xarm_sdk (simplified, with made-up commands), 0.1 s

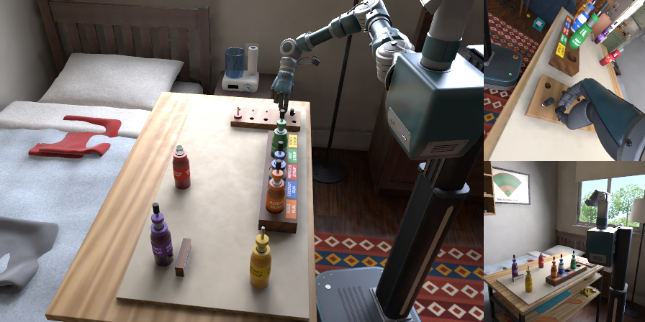R 272 -537 65, 0 0 -100, 44 90 0, 8, tips 15 35 124, 23 58 125, 7 58 125, -10 41 64, -21 39 58. Base. Camera 630 845 934, -11 -77 -63, -99 13 2
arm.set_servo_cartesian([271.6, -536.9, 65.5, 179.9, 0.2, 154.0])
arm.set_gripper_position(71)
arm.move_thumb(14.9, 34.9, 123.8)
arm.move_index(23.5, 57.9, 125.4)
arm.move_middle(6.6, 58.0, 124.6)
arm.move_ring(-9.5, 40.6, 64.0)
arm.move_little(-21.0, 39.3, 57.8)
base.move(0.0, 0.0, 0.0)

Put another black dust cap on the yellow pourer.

arm.set_servo_cartesian([271.7, -536.8, 84.9, 179.8, 0.2, 153.9])
arm.set_gripper_position(0)
arm.move_thumb(15.9, 41.3, 122.1)
arm.move_index(22.6, 53.7, 123.8)
arm.move_middle(6.1, 54.9, 123.6)
arm.move_ring(-10.0, 40.6, 61.1)
arm.move_little(-20.5, 39.3, 55.5)
base.move(0.2, 0.0, 0.0)
